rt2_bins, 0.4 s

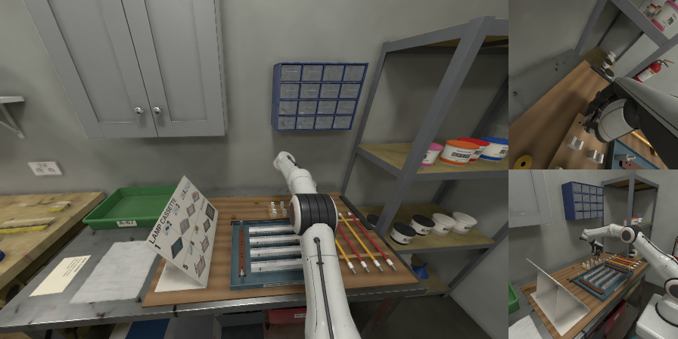R 785 -186 78, 1 0 -100, 5 -100 0, 9, tips 22 50 176, 33 82 178, 8 80 178, -14 57 86, -30 57 77. Base. Head -5 28. Camera 34 148 680, 88 -7 -47, -8 -100 0

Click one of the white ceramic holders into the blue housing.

0 74 136 176 127 128 130 255 128 128 128 128 128 128 128 128 128 127 129 126 127 129 125 128 128 128 128 128
